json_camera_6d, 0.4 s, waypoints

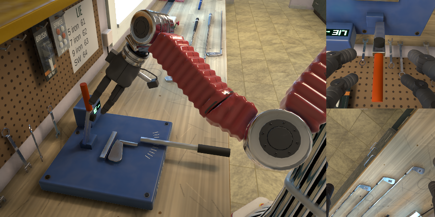R 384 -465 891, -2 80 60, -86 29 -41, 126, tips 18 -74 147, 18 74 147, -18 74 147, -18 -74 147. L -157 -32 676, -57 59 58, -18 60 -78, 63, tips 19 41 147, 18 -38 146, -18 -38 146, -18 36 147. Camera 639, 2 -80 -60
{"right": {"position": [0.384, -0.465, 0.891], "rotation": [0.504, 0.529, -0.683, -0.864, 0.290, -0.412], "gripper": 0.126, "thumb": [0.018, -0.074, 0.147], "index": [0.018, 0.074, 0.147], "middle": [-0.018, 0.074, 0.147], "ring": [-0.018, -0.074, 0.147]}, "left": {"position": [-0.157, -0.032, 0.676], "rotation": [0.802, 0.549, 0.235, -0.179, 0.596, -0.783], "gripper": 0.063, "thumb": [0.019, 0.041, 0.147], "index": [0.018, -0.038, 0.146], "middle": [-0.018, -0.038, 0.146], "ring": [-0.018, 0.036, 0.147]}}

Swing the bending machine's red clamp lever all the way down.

{"right": {"position": [0.384, -0.465, 0.891], "rotation": [0.504, 0.530, -0.683, -0.864, 0.290, -0.412], "gripper": 0.126, "thumb": [0.018, -0.074, 0.147], "index": [0.018, 0.074, 0.147], "middle": [-0.018, 0.074, 0.147], "ring": [-0.018, -0.074, 0.147]}, "left": {"position": [-0.169, -0.047, 0.667], "rotation": [0.762, 0.588, 0.270, -0.179, 0.593, -0.785], "gripper": 0.044, "thumb": [0.019, 0.032, 0.147], "index": [0.018, -0.028, 0.146], "middle": [-0.018, -0.028, 0.146], "ring": [-0.018, 0.029, 0.147]}}
